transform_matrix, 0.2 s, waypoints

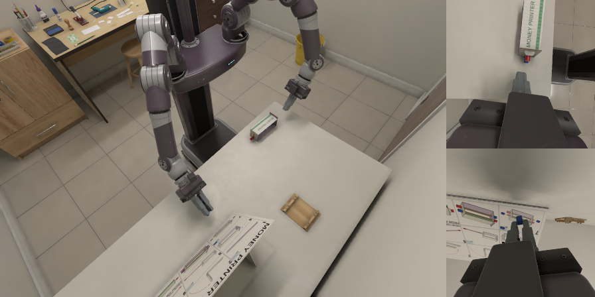R 569 -445 67, 86 -1 -51, -16 94 -29, 12. L 453 135 73, -4 -50 -86, -100 6 1, 0. Base. Camera 832 -545 863, -44 33 -83, 67 74 -6
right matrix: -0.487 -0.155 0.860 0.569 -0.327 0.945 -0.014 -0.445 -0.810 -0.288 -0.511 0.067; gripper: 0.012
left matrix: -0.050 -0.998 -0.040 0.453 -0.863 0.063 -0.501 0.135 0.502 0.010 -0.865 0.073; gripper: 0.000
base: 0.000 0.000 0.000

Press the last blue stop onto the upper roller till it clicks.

right matrix: -0.388 -0.378 0.841 0.561 -0.590 0.803 0.089 -0.419 -0.708 -0.461 -0.534 0.070; gripper: 0.000
left matrix: -0.049 -0.998 -0.040 0.453 -0.863 0.063 -0.501 0.135 0.502 0.010 -0.865 0.074
